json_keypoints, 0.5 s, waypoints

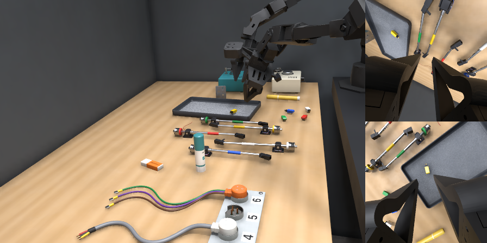R 496 -232 122, 21 39 -90, 89 -46 1, 28. L 443 -38 121, 43 -27 -86, 3 96 -29, 21. Camera 291 922 423, 33 -88 -36, -94 -32 -8
{"right": {"points": [470.8, -278.4, 229.7, 474.9, -220.4, 122.0, 517.3, -242.6, 122.3]}, "left": {"points": [391.3, -5.7, 223.9, 444.0, -18.7, 115.0, 442.7, -57.7, 126.6]}}

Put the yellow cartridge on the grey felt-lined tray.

{"done": true}
